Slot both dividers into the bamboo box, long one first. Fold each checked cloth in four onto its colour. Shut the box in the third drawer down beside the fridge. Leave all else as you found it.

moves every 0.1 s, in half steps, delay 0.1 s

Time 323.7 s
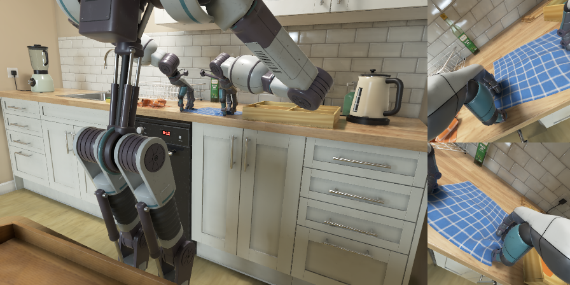C515 R520549593501600501548499588038t521530653i530591655m506585654e582514482 L467550620500600500452500412052t521479653i530406654m506406654e349445601

R503466505500502500500t500491500i500506499m500511500 L507468510500502500500t500501500
R504474507500506500500 L515476517500504500500t500499500
R507488510500510500500 L526488525500508500500t500498500i500500501
R510498515500514500500 L532496531500510500500e527486513
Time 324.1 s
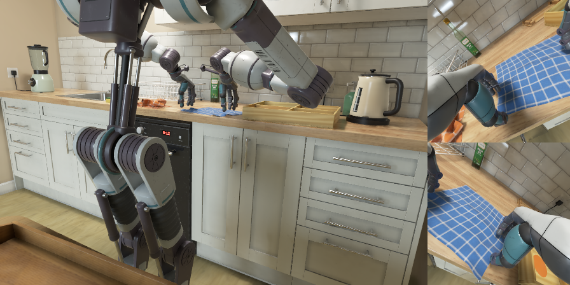C515 R521543594501600501550499587056t521520653i530597654m506597655e582512484 L468545623500600500451500413060t521483653i530403654m506403654e349443601

R511498517500516500500 L533498535500512500500
R511500517500516500500 L535500534500512500500
R510500515499516498500e491498518 L532500533500510500500
R509500513499514498500 L532500531500510500500
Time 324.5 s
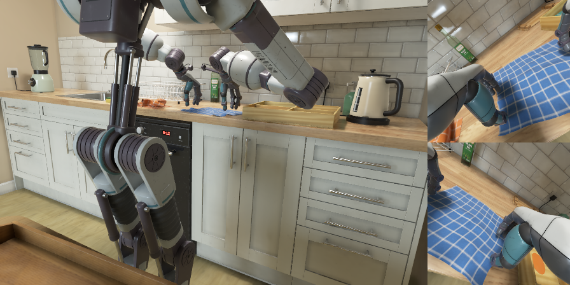C515 R523543597500600501559499581058t521519653i530597654m506597654e580513487 L476544629500600500444500417058t521481653i530403655m506403654e355441604

R509500513500514500500 L528500528500510500500
R507504510500510500500 L522502520500508500500
R505502506500506500500 L514500513
L505498506
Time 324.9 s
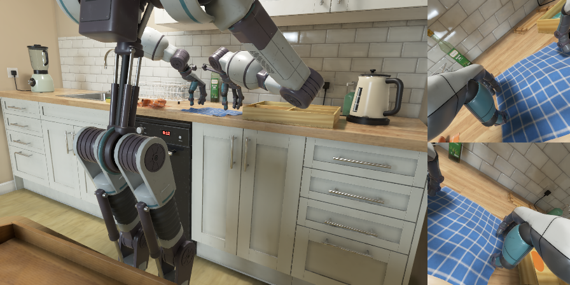C515 R525543600500600501567499574058t521519653i530597654m506597654e578513490 L482544635499600500438499422058t521481653i530403655m506403654e361440606

hold
hold
L500502500
hold
